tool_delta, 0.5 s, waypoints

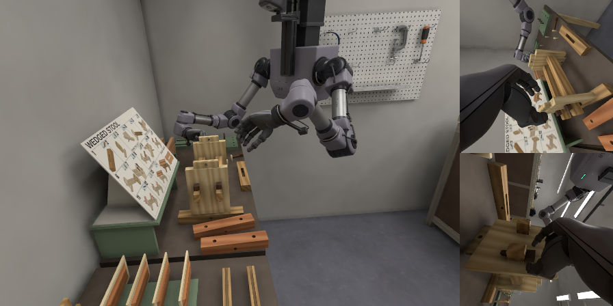R -161 457 1084, 11 37 -92, 97 -24 2, 22, tips 15 21 124, 23 72 126, 5 43 74, -11 40 66, -27 38 60. L 42 309 761, -69 70 -19, 27 0 -96, 46, tips 15 -16 124, 23 -77 125, 5 -77 125, -14 -78 122, -35 -78 109. Base. Camera 1416, -2 40 91, 100 5 0

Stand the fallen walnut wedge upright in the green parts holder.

R501500465499500500501t500500500i500500500m500501499r500500500l500500500 L500500500500500500499t500500500i500500500m500500500r500500500l500501500 B500500500
